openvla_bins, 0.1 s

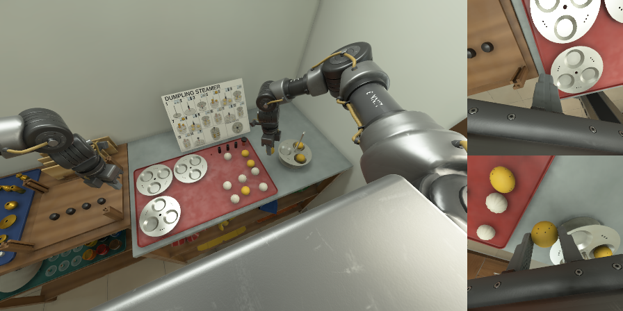R 178 -31 804, 19 64 75, 39 -74 54, 40. L -423 110 607, 0 59 81, 99 11 -8, 0. Base. Head -22 54. Camera 745, 0 -58 -81

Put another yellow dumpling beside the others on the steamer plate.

145 122 130 128 128 128 79 128 128 128 128 128 128 1 128 128 128 128 128
